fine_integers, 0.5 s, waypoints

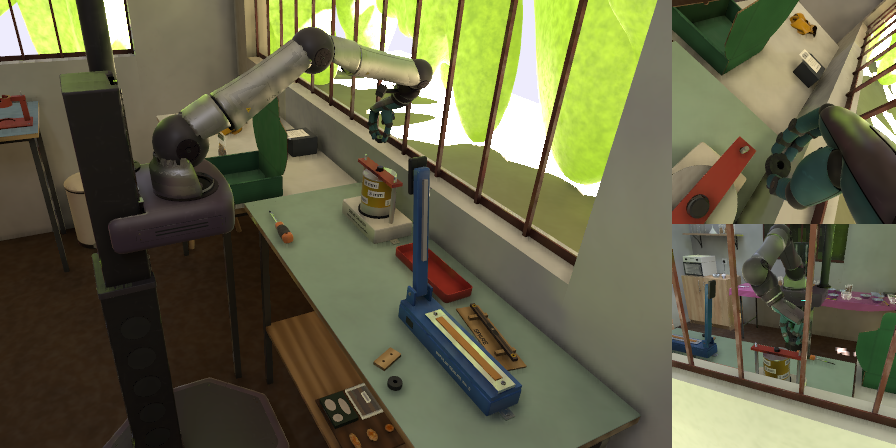R 669 190 257, 0 0 -100, -17 99 0, 21, tips 15 28 125, 24 63 126, 6 64 125, -10 43 56, -22 42 51. Base. Camera -115 -1079 803, 39 77 -50, 90 -44 3
66894,18963,25722,2704,-31272,-14,2073,1472,2752,12456,2415,6288,12563,557,6363,12532,-999,4320,5573,-2195,4190,5081,0,0,0

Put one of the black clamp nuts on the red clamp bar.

65282,19705,24380,2718,-31264,-5,584,1706,4391,11962,2281,5507,12339,553,5498,12173,-994,4268,5587,-2126,4086,5180,-39,44,1
